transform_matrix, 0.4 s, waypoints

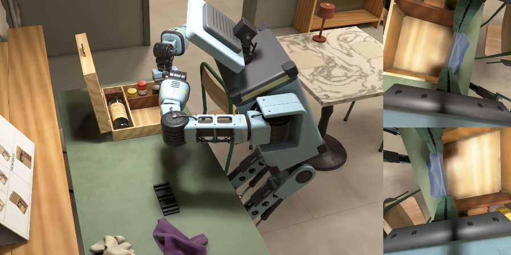R 371 -300 104, -5 14 -99, 99 15 -3, 3. L 358 -190 105, 4 -38 -92, -99 -15 2, 3. Base. Camera 546 1307 1192, -14 -77 -62, -99 16 3
right matrix: -0.143 0.988 -0.053 0.371 0.979 0.149 0.140 -0.300 0.146 -0.032 -0.989 0.104; gripper: 0.003
left matrix: 0.145 -0.989 0.036 0.358 -0.912 -0.147 -0.382 -0.190 0.383 0.023 -0.924 0.105; gripper: 0.003
base: 0.000 0.000 0.000

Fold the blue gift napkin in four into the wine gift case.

right matrix: -0.139 0.986 -0.087 0.411 0.980 0.150 0.129 -0.294 0.140 -0.068 -0.988 0.078
left matrix: 0.155 -0.988 0.006 0.400 -0.912 -0.146 -0.384 -0.183 0.381 0.054 -0.923 0.079; gripper: 0.002
